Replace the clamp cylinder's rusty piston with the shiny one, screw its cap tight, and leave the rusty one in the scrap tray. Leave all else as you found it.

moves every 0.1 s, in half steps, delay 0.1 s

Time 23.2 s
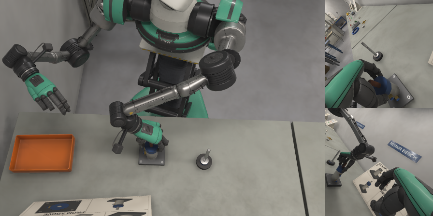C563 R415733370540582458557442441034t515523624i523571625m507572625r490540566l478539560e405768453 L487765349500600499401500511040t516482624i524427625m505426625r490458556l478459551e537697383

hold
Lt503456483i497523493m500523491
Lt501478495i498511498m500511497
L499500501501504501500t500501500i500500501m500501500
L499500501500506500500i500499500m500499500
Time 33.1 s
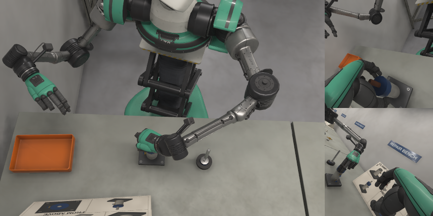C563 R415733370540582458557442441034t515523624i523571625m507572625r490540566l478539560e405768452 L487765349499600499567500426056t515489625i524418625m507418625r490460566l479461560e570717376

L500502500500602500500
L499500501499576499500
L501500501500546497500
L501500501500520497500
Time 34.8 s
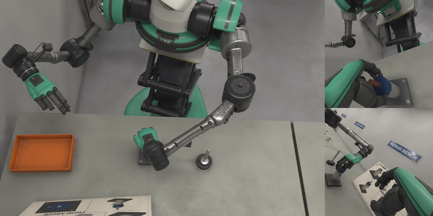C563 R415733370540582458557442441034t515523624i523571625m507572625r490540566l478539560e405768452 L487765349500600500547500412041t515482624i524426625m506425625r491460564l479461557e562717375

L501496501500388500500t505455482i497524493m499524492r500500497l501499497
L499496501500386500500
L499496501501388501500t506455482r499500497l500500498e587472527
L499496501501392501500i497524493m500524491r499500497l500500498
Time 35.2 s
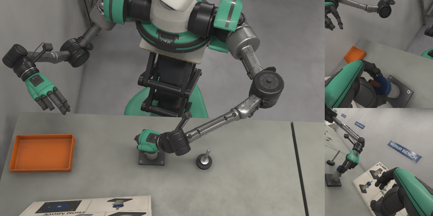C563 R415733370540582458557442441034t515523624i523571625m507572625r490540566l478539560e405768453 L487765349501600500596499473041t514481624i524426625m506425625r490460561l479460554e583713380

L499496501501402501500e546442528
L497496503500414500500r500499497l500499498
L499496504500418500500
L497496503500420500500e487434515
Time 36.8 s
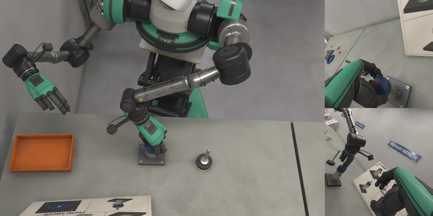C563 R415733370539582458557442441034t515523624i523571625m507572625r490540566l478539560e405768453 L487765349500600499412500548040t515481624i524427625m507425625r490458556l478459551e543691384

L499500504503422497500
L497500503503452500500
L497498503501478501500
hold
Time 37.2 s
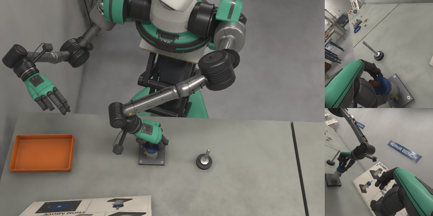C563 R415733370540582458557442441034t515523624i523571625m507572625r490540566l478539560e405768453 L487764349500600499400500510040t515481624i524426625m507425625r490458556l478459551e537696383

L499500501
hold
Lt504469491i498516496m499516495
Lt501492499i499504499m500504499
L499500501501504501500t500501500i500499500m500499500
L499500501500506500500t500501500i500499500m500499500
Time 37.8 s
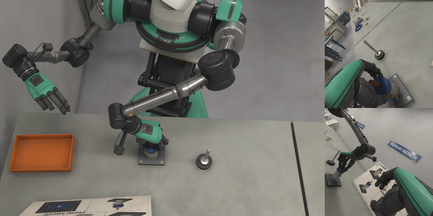C563 R415733370540582458557442441034t515523624i523571625m507572625r490540566l478539560e405768453 L487765349500600499400500510043t516482625i524425625m507424625r490458556l478459551e537696383

L497500500500514500500t500502500i500499500m500499500
L497500500500534500500t500502500i500498500m500498500e511484503
L499498501501558501500t499507499i500494500m500494500r500501502l500501501
L501498501499584501500t499507500i499491500m500491500r500503503l501503503e548462504
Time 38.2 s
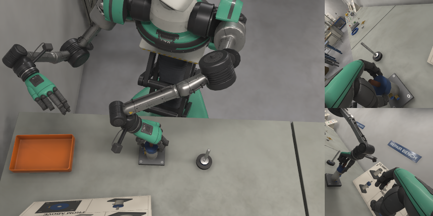C563 R415733370540582458557442441034t515523624i523571625m507572625r490540566l478539560e405768452 L487765349500600500404500527048t516485625i525422625m507421625r490458556l478459551e540693383

L501498501499604501500t499504500i499494500m500494500r500502506l500502505
L500498503499612501500t500500501i499499500m500499500
L500498503500612503500t500498500i500503500m500504500r500500503l500500502e589476503
L499498501500612503500r500500502l501500502
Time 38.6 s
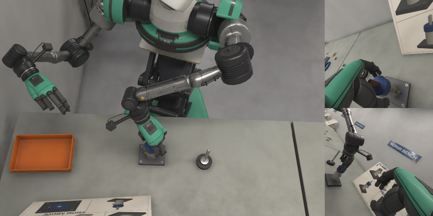C563 R415733370540582458557442441034t515523624i523571625m507572625r490540566l478539560e405768453 L486765349500600500448500585059t515490625i524416625m507415626r490460562l478461556e555687384

L499498501499612501500r500500502e603496506
L500498503497612503500r500500502
L501498501499610504500r500500502l500500502e600522509
L503498500500604503500r500500502
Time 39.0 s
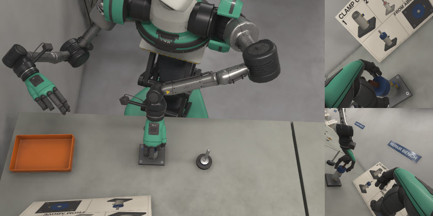C563 R415733370540582458557442441034t515523624i523571625m507572625r490540566l478539560e405768452 L486765350501600500526500597055t515488624i524418625m507418626r490460564l479461557e576689385

L501498499500598503500
L503498497500590503500l500500501
L501498496499582504500
L501500496500580503500e529564489
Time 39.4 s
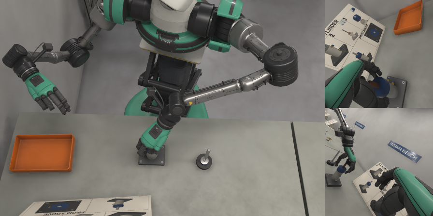C563 R415733370540582458557442441034t515523624i523571625m507572625r490540566l478539560e405768452 L487765350501600499582499557055t515488624i524418625m507418626r490460566l479461559e587697385

L501500496500580503500e516592482
L504502496501584501500
L506502497501590501500
L501502499500602500500
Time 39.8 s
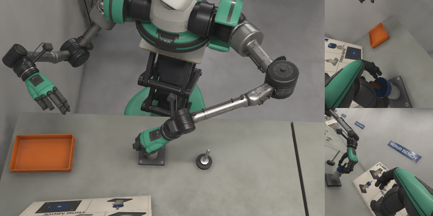C563 R415733370539582458557442441034t515523624i523571625m507572625r490540566l478539560e405767453 L487765349501600500600499501055t515488624i524418625m507418626r490460566l479461559e586712381

L501502499500610500500
L500502500501614501500e406522474
L500500500501614501500
L500500500499612501500
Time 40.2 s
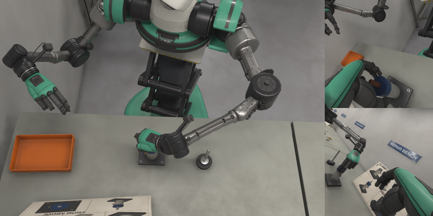C563 R415733370540582458557442441034t515523624i523571625m507572625r490540566l478539560e405768452 L487765349499600500571500430055t515488624i524418625m507418626r490460566l479461559e568718376

L499500501499596499500e394498496
L499500501499568499500
L500498500499540499500
L503500500
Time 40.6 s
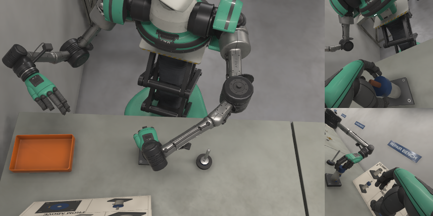C563 R415733370540582458557442441034t515523624i523571625m507572625r490540566l478539560e405768452 L487765349499600500519501402055t515488624i524418625m507418626r490460566l479461559e552718375

L503500500500504497500
hold
hold
Lt500495500i500505500m500505500
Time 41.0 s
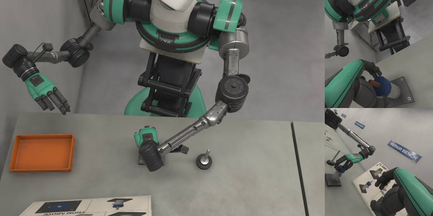C563 R415733370540582458557442441034t515523624i523571625m507572625r490540566l478539560e405768453 L487765349500600500515501401055t515488624i524418625m507418626r490460566l479461559e551718375

L500498500499498499500
Lt500495500i500505500m500505500
L500500500500496500500t500501500i500505500m500506500
Lt500501500i500505500
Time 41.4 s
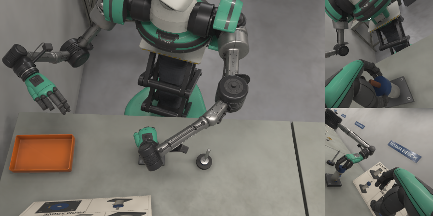C563 R415733370540582458557442441034t515523624i523571625m507572625r490540566l478539560e405768453 L487765349500600500515500401047t515485624i524423625m507423626r490460566l479461559e551718375

L500500500500494500500i500502500m500501500
L501498499500476500500t501482497i499507498m499508497r500500499l500500499
L501498499500454500500t503465491i498516496m499516494r500500497l501500497
L501498499500424500500t505454483i497523493m499522491e583496500
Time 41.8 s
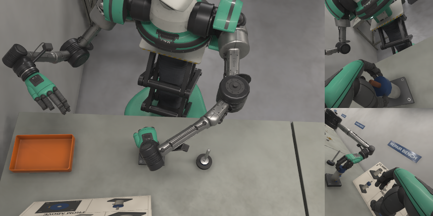C563 R415733370540582458557442441034t515523624i523571625m507572625r490540566l478539560e405768453 L487765349500600500528500404043t514484624i524426625m506425625r490460565l478461559e557719375

L501496501500400500500r500500497l501499497
L501496501500388500500t505455483i497525493m499524491r500500497l501499497e616488516
L499496501500386500500
L499496501500388500500r500500497l500500498e593470530
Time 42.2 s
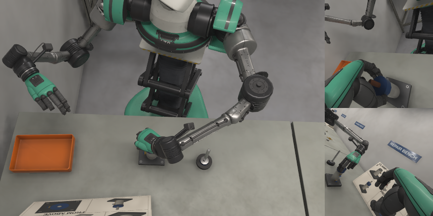C563 R415733370540582458557442441034t515523624i523571625m507572625r490540566l478539560e405768452 L487765349501600500584499445041t514482624i524426625m506426625r491460561l479460555e578716378

L499496501501392501500
L497496500500400503500t506455482i497523493r500499497l500500498e549444528
L499496501500410503500
L499496501500416500500
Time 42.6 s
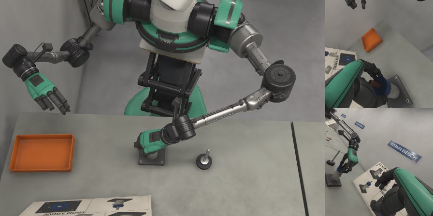C563 R415733370540582458557442441034t515523624i523571625m507572625r490540566l478539560e405768452 L487765349500600500599500517041t513483624i524427625m506426625r491460558l479460553e589706383

L499496501501416499500r499499499l500499499
L499496501501416499500e480472500
L499496501501410499500
L499498501500398497500r500499499l500499499
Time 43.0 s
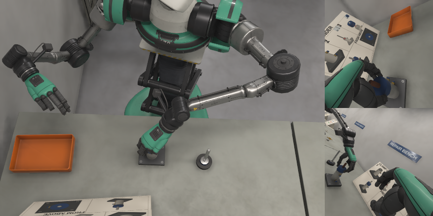C563 R415733370540582458557442441034t515523624i523571625m507572625r490540566l478539560e405768452 L487765349500600501571500570041t513482624i523427625m506426625r490459557l479459552e586700384

L499498501500388497500
L499498501501384496500e401470484
L499498501501386496500
L500498503501386496500
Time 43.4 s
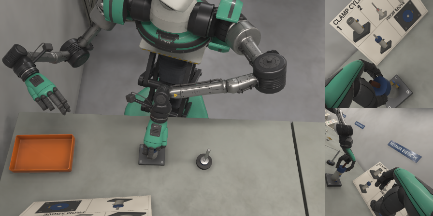C563 R415733370540582458557442441034t515523624i523571625m507572625r490540566l478539560e405768453 L487765349499600500500500600041t513482624i523427625m506426625r490458556l478458551e568695381

L500498503501384496500e394506494
L500500503504384496500
L500500503504386496500e411526500
L500500503503386497500e421526504
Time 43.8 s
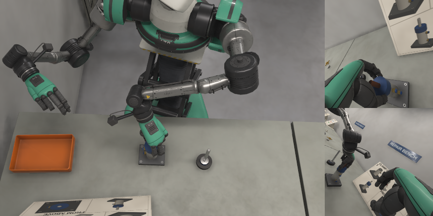C563 R415733370540582458557442441034t515523624i523571625m507572625r490540566l478539560e405768452 L487764348499600499427500568040t513482624i523427625m506426625r490458556l478458551e549698380

L500500503503402497500e433516509
L499500504504430499500e452502510
L499500504503460500500
L499500504503484500500
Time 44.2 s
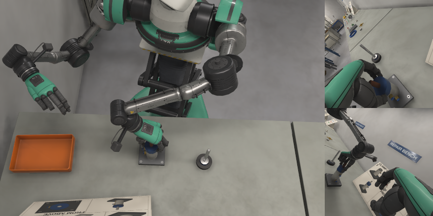C563 R415733370540582458557442441034t515523624i523571625m507572625r490540566l478539560e405768453 L487764348500600499401500514040t514482624i523427625m506426625r490458556l478458551e538699381

hold
hold
Lt505465489i498518495m500518494r500499500
L497500503501502501500t502488498i499506499m500506499
L497500503501504501500t500501500i500499500m500499500r500501500
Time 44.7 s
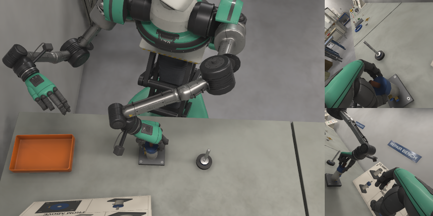C563 R415733370540582458557442441034t515523624i523571625m507572625r490540566l478539560e405768453 L487764349500600499401500510041t514482624i524426625m506426625r490457556l478458551e538700381

L499500501501510501500i500499500m500499500r500501500
L499500501501530501500t499502500i500499500m500499500e513484502
L499500501500554500500t499502500i500499500m500499500
L497498503500580500500t500506500i500496500m500495500r500500501l500501501
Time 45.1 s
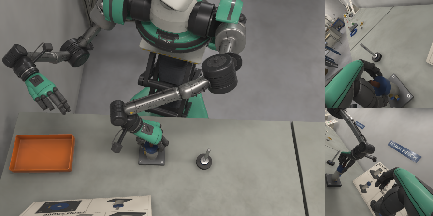C563 R415733370540582458557442441034t515523624i523571625m507572625r490540566l478539560e405768453 L487764349500600500405500531047t514485624i524423625m505423626r490458556l478458551e541697382

L497498503500600503500t501506500i500492500m500491500r500502503l501503503e562464501
L500498503500610503500t501503500i500492500m501492499r500501506l500502505
L500498503499612501500i500497500m501498500
L500498503499612501500t500499500i500502500m501503500r500500503l500500502e598488503
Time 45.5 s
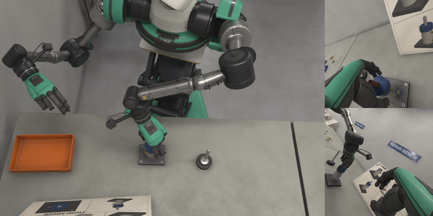C563 R415733370540582458557442441034t515523624i523571625m507572625r490540566l478539560e405768453 L486764349500600500452500588060t515490624i524416625m506414625r490460561l478461555e556691381

L500498503500612503500r500500502l500499503
L501498501500612503500t500499500m500502500r500500502e606510509
L501498501499610504500
L501498501499606504500r500500502l501500501e589524515
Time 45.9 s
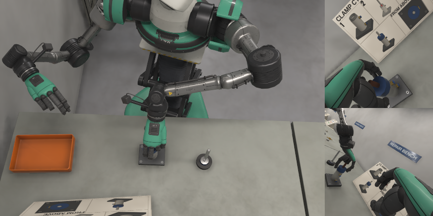C563 R415733370540582458557442441034t515523624i523571625m507572625r490540566l478539560e405768453 L486764349501600500531500595056t515489624i524418625m506418625r490460564l478460558e576693383

L503500500500600503500r500500502
L501498496499592504500
L501498496499586504500l500501501
L503500497500582503500
